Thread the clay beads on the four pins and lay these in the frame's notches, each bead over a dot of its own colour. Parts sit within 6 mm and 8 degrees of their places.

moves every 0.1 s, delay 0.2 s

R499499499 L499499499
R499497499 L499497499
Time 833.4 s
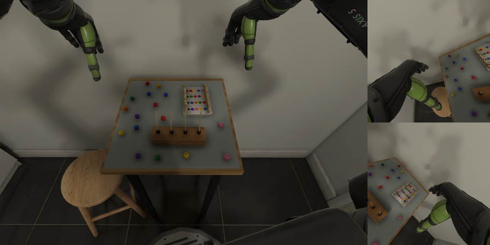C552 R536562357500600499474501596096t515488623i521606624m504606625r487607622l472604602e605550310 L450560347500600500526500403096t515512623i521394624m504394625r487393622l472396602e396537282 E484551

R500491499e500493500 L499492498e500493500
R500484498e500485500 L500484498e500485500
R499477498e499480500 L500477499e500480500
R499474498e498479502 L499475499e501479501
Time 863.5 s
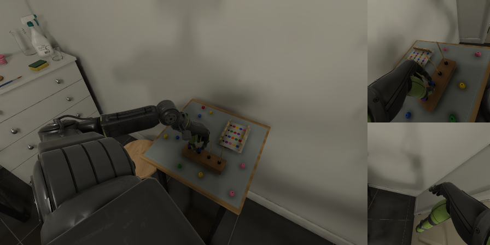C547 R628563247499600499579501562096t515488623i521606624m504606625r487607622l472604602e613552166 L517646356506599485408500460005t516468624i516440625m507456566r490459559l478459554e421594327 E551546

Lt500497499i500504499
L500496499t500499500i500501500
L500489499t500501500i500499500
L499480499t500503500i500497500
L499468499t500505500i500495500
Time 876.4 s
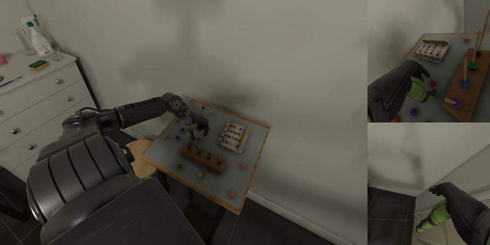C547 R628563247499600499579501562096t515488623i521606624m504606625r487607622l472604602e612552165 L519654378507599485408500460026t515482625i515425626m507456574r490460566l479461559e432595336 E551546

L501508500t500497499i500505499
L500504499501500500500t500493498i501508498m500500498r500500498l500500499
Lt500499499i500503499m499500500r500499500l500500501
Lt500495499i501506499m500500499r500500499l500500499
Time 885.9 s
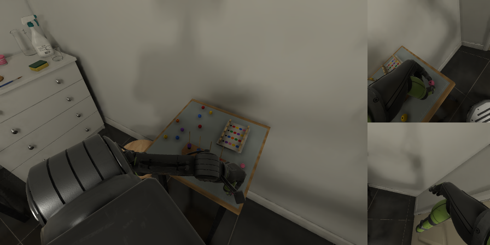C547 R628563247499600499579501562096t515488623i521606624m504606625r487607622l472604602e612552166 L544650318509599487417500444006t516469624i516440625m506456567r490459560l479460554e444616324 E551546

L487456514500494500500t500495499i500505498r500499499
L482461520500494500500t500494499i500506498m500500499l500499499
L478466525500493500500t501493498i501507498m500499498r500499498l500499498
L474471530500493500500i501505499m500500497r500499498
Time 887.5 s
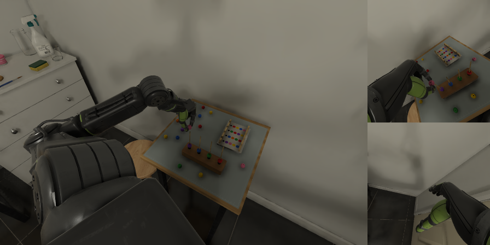C547 R628563247499600499579501562096t515488623i521606624m504606625r487607622l472604602e613552166 L506620364513599490440500420006t516469625i516441625m507456566r490458559l478460554e416594322 E551546

L500499499
hold
L502500498
L504502496
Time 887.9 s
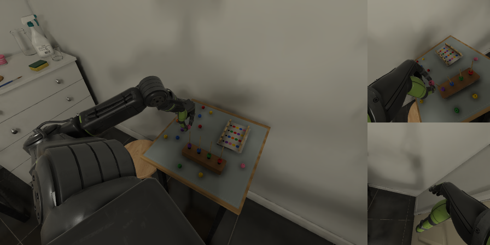C547 R628563247499600499579501562096t515488623i521606624m504606625r487607622l472604602e613552166 L505620364513599491441500419006t516469625i516440625m507456567r490459560l478460554e416595322 E551546

L504502497
L501502498
L499503499
L499504499
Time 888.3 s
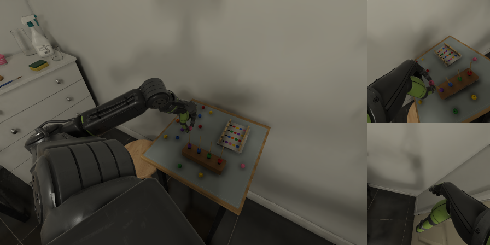C547 R628563247499600499579501562096t515488623i521606624m504606625r487607622l472604602e613552166 L507622363513599491441500419006t516469625i516440625m507456567r490459560l478460554e417595322 E551546

L500505499
L500507499
L500511499
L500516499
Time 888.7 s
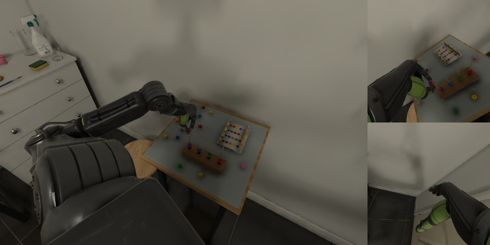C547 R628563247499600499579501562096t515488623i521606624m504606625r487607622l472604602e613552166 L507624363513599491441500419006t516469625i516440625m507456567r490459560l478460554e417596321 E551546

L500521499
L500523500
L500524499
L499523499
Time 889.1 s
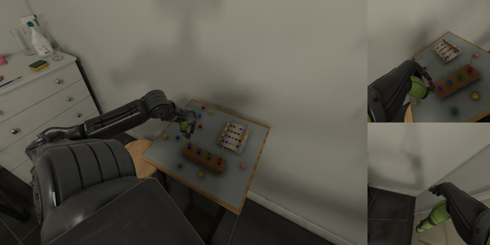C547 R628563247499600499579501562096t515488623i521606624m504606625r487607622l472604602e613552166 L507632363513599491441500419006t516469625i516440625m507456567r490459560l478460554e417598319 E551546

L499519499m500500501r500500501l501500501
L500513499
L500506500
hold
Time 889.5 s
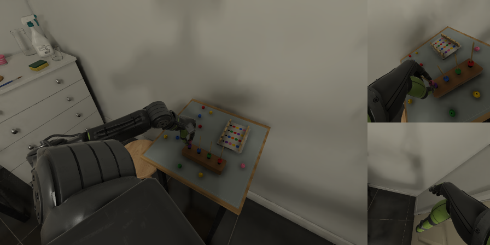C547 R628563247499600499579501562096t515488623i521606624m504606625r487607622l472604602e613552166 L507642363513599491441500419006t516469625i516440625m507456568r490459560l479460555e417602316 E551546

hold
hold
hold
hold
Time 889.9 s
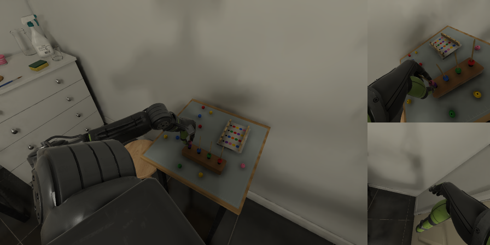C547 R628563247499600499579501562096t515488623i521606624m504606625r487607622l472604602e613552166 L507643363513599491441500419006t516469625i516440625m507456568r490459561l479460555e417602315 E551546

L500499498
hold
hold
hold
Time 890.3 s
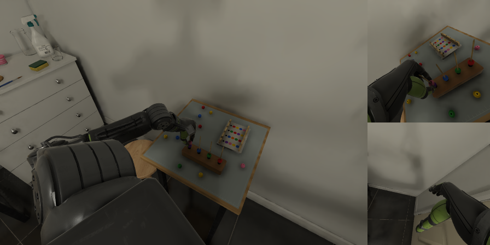C547 R628563247499600499579501562096t515488623i521606624m504606625r487607622l472604602e613552166 L507643363513599491441500419006t516469625i516440625m507456568r490459561l479460555e417602315 E551546

L500498500t499498499i500502499
L500496500t499500500i500501500
L499489499t500502500i500498500
L499481499t501504500i500496500
L500471499t501510500i500488500m500500502r500500501l500500501e498487512
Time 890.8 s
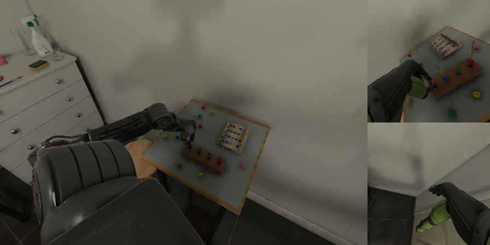C547 R628563247499600499579501562096t515488623i521606624m504606625r487607622l472604602e613552166 L507642363513599491441500419007t515469624i516440625m507456568r490459561l479460555e417602316 E551546

L500465500t500511500i499486500m500501503r500501503l500500502
L499469503i499490500m500501504
L497478508t499503500m500500504r500501503l500500502
L494491518l500500502
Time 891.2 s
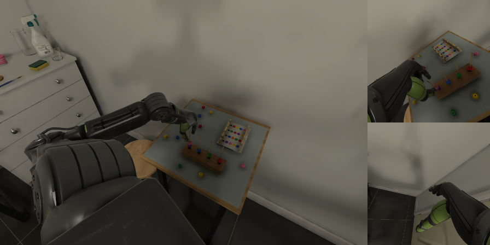C547 R628563247499600499579501562096t515488623i521606624m504606625r487607622l472604602e613552166 L507629363513599491441500419023t516480625i515427626m507457570r490459563l479460556e416596321 E551546

L491503528r500500502
L489512536
L488518540l500501501
L488522540
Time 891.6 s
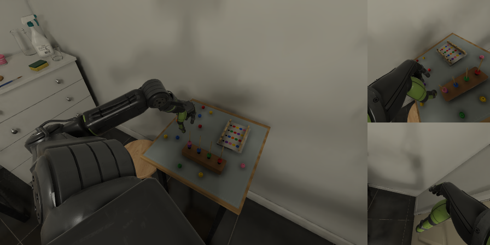C547 R628563247499600499579501562096t515488623i521606624m504606625r487607622l472604602e613552166 L504627373513599491441500420026t515481625i515425625m507456574r490460565l479460558e417594324 E551546

L488524539
L488525538
L488525538
L488526536
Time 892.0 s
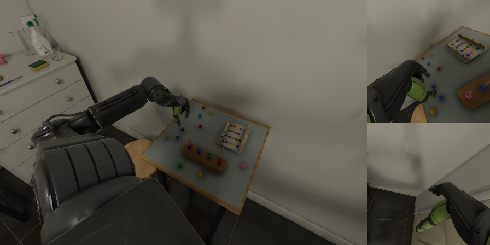C547 R628563247499600499579501562096t515488623i521606624m504606625r487607622l472604602e613552166 L500636388513599490440500420026t515481625i515425625m507456574r490460566l478461559e420593327 E551546

L489526533
L492523524
L495517515
L498509506
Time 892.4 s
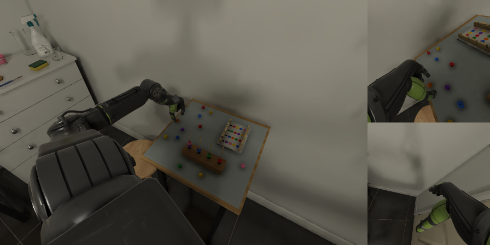C547 R628563247499600499579501562096t515488623i521606624m504606625r487607622l472604602e613552166 L495648404513599490440500420026t515481625i515425625m507456574r490460566l478461559e426595332 E551546

hold
L500498499
hold
L500499499t500493500i500506500
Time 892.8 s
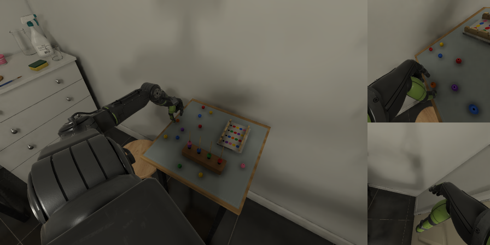C547 R628563247499600499579501562096t515488623i521606624m504606625r487607622l472604602e613552165 L494653409513599490440500420026t515481625i515425625m507456574r490460566l478461559e430597333 E551546

L500504499t500487500i500512500
L500509499t500487500i501513500
L499510499t500496499i500504499
L499508499t501492498i501508498m500500498r500500498l501500499
L500504499t500499499i500503499m499500501r500500501l501500500
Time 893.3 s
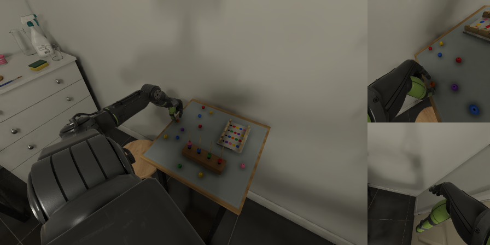C547 R628563247499600499579501562096t515488623i521606624m504606625r487607622l472604602e613552166 L494656409513599491441500420008t515469625i515437626m507456574r490460566l478461559e431599332 E551546

Lt501495499i501506499m500500499r500500499l500500499
Lt501491498i502509498m500500497r500500497l500500498
Lt501489497i502510497r500500497
Lm500500497r500500497l501499497
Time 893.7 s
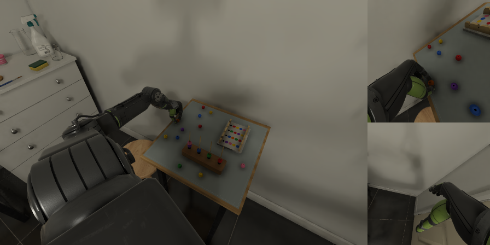C547 R628563247499600499579501562096t515488623i521606624m504606625r487607622l472604602e613552166 L494658409513599491441500420005t515468624i516439625m506456573r490460565l479461559e432599332 E551546

Lm500500497r500500497
Lm500500497l501499498
Lm500500497r500500497l500500498
L500497499
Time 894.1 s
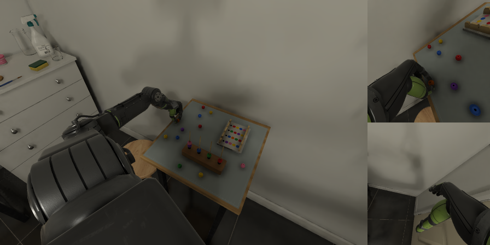C547 R628563247499600499579501562096t515488623i521606624m504606625r487607622l472604602e613552166 L494658409513599491441500420004t515467624i516440625m507456568r490460561l479460555e432599332 E551546

L500490499m500500497r500499497l500500498
L500480498
L503470490500503500500
L507464481500506500500m500499498r499499499l500499499
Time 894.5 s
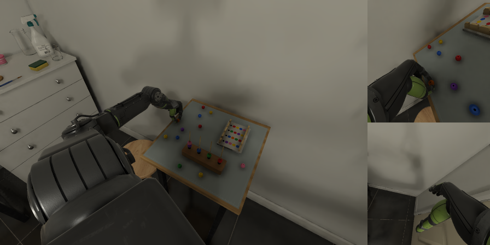C547 R628563247499600499579501562096t515488623i521606624m504606625r487607622l472604602e613552166 L494656409513599491441500420004t515467624i516440625m507456566r491460558l479460553e431599332 E551546

L512462473500508500500
L515465467500511500500
L516467463500513500500r500499499l500499499
L516469462499513500500
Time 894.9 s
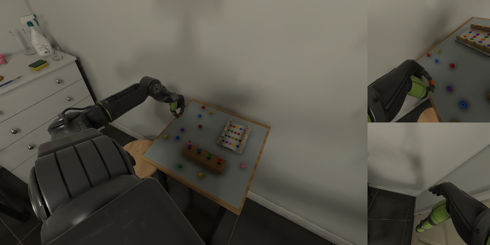C547 R628563247499600499579501562096t515488623i521606624m504606625r487607622l472604602e613552166 L498641400512599490433500426005t515467624i516440625m507455563r490459557l478459552e423591332 E551546

L517472461499513500500
L518474460500513500500
L518475458500513500500
L518477457499513500500
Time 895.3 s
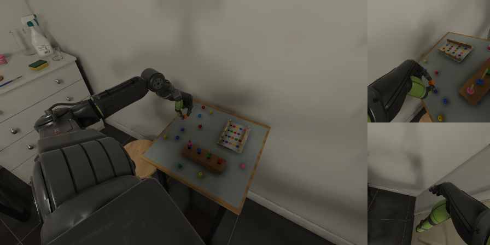C547 R628563247499600499579501562096t515488623i521606624m504606625r487607622l472604602e613552166 L505628384509599488420500440005t515467624i516440625m507455563r490458556l478458551e420588331 E551546

L518482458499512500500
L517486461499510500500e500493504
L513495469499507500500e499496502
L508503479
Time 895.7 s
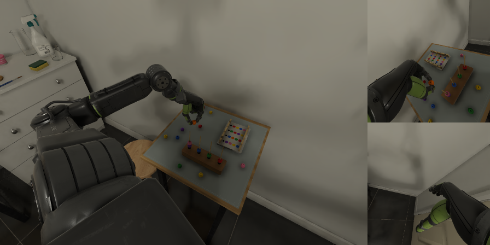C547 R628563247499600499579501562096t515488623i521606624m504606625r487607622l472604602e613552166 L513619366506599487410500456005t515467624i516440625m507455563r490458556l478458551e420585332 E551546

L503504490500501499500
L500501496t502490497r500499500
hold
hold
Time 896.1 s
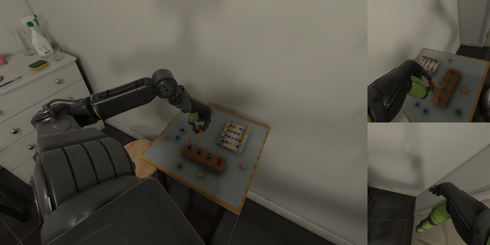C547 R628563247499600499579501562096t515488623i521606624m504606625r487607622l472604602e612552166 L516620358506599486408500460005t515467624i516440625m507455563r490458556l478458551e420586332 E551546

L501500497
L502502494
L501502495
L499503497
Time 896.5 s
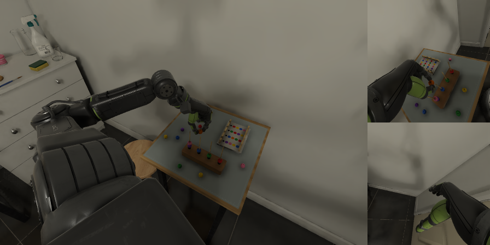C547 R628563247499600499579501562096t515488623i521606624m504606625r487607622l472604602e613552166 L516621358506599486408500460005t516467624i516440625m507455563r490457556l478458551e420586332 E551546

L499503498
L500503499
L500505499
L499507499
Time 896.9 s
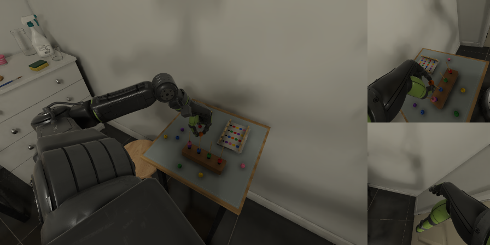C547 R628563247499600499579501562096t515488623i521606624m504606625r487607622l472604602e613552166 L517622356506599486408500460005t516467624i516440625m507455563r490457556l478458551e420587331 E551546

L499511499
L499516499
L500520499
L500523499
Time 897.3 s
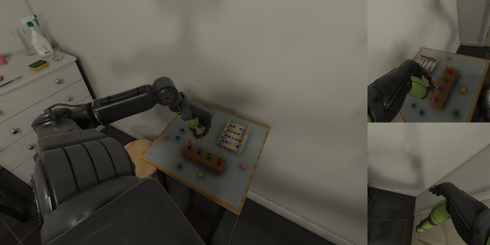C547 R628563247499600499579501562096t515488623i521606624m504606625r487607622l472604602e613552166 L517626356506599486408500460005t516467624i516440625m507455563r490457556l478458551e420588331 E551546

L500524500
L499523499
L499518499
L500512499
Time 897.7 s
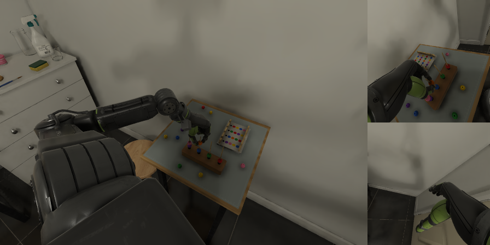C547 R628563247499600499579501562096t515488623i521606624m504606625r487607622l472604602e613552166 L517638356506599486408500460005t516467624i516440625m507455563r490457556l478458551e420593328 E551546

L500506499
hold
hold
hold
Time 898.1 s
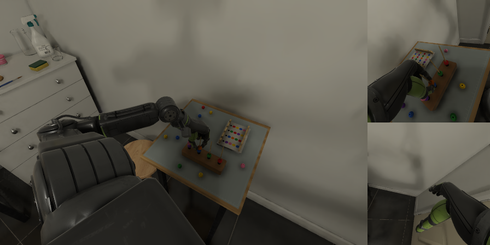C547 R628563247499600499579501562096t515488623i521606624m504606625r487607622l472604602e613552166 L517643356506599486408500460005t516467624i516440625m507455563r490457556l478458551e421594327 E551546

L499498499t501495499i500505499
L499496499t499500500i500501500
L500489499t500502500i500498500
L500480499t500504500i500496500
